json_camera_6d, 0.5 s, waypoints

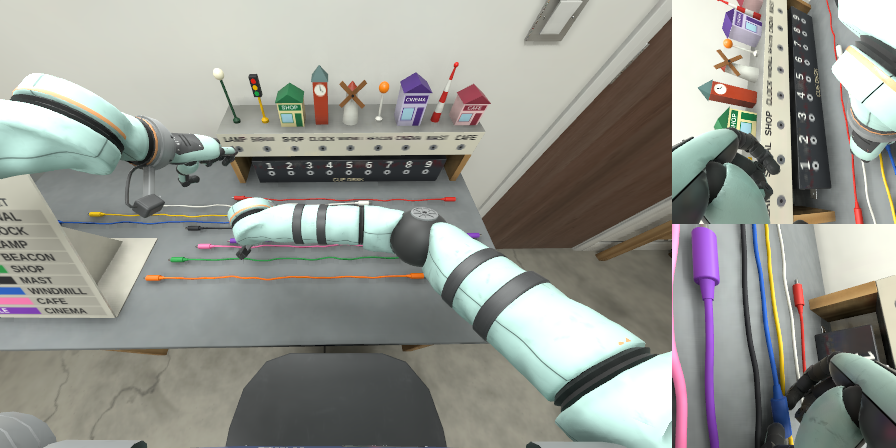R -145 -10 608, 36 32 88, -51 -72 47, 7, tips 14 25 90, 15 53 90, 5 37 63. L -232 -96 418, -29 25 92, -71 59 -38, 30, tips 13 -10 91, 13 -68 91, 5 -37 62. Base. Head 0 46. Camera 501, 0 -55 -83
{"right": {"position": [-0.145, -0.010, 0.608], "rotation": [-0.785, 0.612, 0.097, -0.507, -0.724, 0.469], "gripper": 0.007, "thumb": [0.014, 0.025, 0.090], "index": [0.015, 0.053, 0.090], "middle": [0.005, 0.037, 0.063]}, "left": {"position": [-0.232, -0.096, 0.418], "rotation": [0.644, 0.765, -0.004, -0.707, 0.594, -0.384], "gripper": 0.030, "thumb": [0.013, -0.010, 0.091], "index": [0.013, -0.068, 0.091], "middle": [0.005, -0.037, 0.062]}, "base": [0.000, 0.000, 0.000], "head": [0.003, 0.798]}

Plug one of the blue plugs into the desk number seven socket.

{"right": {"position": [-0.146, -0.010, 0.609], "rotation": [-0.784, 0.613, 0.097, -0.507, -0.723, 0.469], "gripper": 0.008, "thumb": [0.015, 0.025, 0.090], "index": [0.014, 0.056, 0.093], "middle": [0.005, 0.037, 0.063]}, "left": {"position": [-0.233, -0.096, 0.419], "rotation": [0.645, 0.764, -0.004, -0.707, 0.594, -0.384], "gripper": 0.030, "thumb": [0.013, -0.010, 0.090], "index": [0.013, -0.068, 0.091], "middle": [0.006, -0.037, 0.062]}, "base": [0.000, 0.000, 0.000], "head": [0.005, 0.796]}
